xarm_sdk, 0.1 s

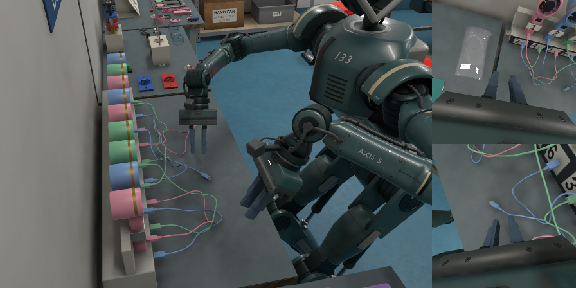R 464 -80 62, 11 50 -86, 98 -21 0, 20. L 436 351 220, 52 0 -86, 0 -100 0, 23. Base. Camera 627 926 791, -17 -80 -57, -98 22 -1
right.set_servo_cartesian([463.8, -80.3, 61.9, 180.0, -31.1, 77.6])
right.set_gripper_position(153)
left.set_servo_cartesian([436.3, 350.6, 220.1, -179.9, -31.0, -0.3])
left.set_gripper_position(180)
base.move(0.0, 0.0, 0.0)

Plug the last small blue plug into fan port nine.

right.set_servo_cartesian([462.7, -72.4, 60.9, 180.0, -31.1, 80.9])
right.set_gripper_position(238)
left.set_servo_cartesian([436.1, 350.4, 219.9, -179.9, -31.0, -0.3])
base.move(-0.1, -0.1, 0.0)
